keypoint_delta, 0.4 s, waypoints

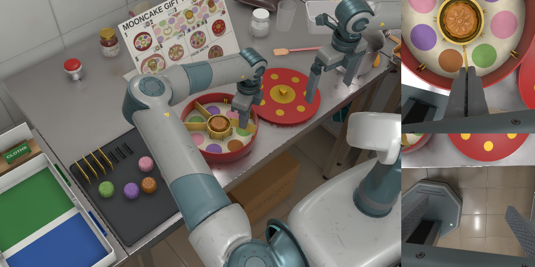R 361 911 842, 0 100 0, 87 0 49, 128. L 131 1074 847, 0 100 0, 43 0 90, 1. Camera 1159, 0 80 60, 100 0 0

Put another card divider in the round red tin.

R500500500 L500512500499501495503501503
